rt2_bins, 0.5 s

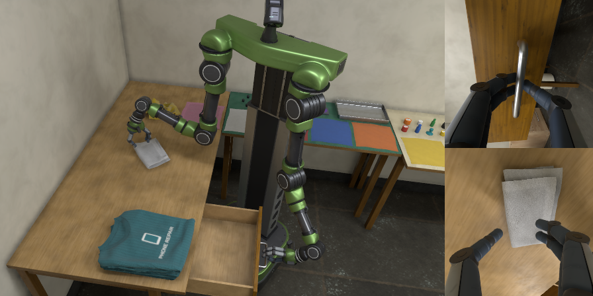R 269 -564 872, -13 4 -99, -94 30 14, 54, tips 0 -36 146, 12 35 146, -12 35 147. L 284 280 655, 51 -85 -11, -6 9 -99, 3, tips 0 12 145, 12 -8 146, -12 -8 145. Base. Camera 1186 645 2113, -61 -45 -65, -62 78 5

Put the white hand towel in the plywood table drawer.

0 132 129 110 131 137 126 152 128 129 128 128 127 128 128 127 128 127 130 128 128 128 128 190 128 137 129 128 119 129 128 116 129 128 128 128
